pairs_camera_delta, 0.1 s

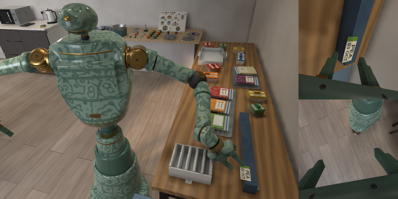R -689 144 951, 21 60 77, 89 22 -41, 110. L 374 284 878, 71 68 19, 64 -50 -59, 44. Base. Camera 1702, -6 -83 -55

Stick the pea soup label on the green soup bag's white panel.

R: position x=+0 y=+0 z=+0 | L: position x=+2 y=+2 z=+0 rotation rx=+0.0 ry=+0.1 rz=+0.1
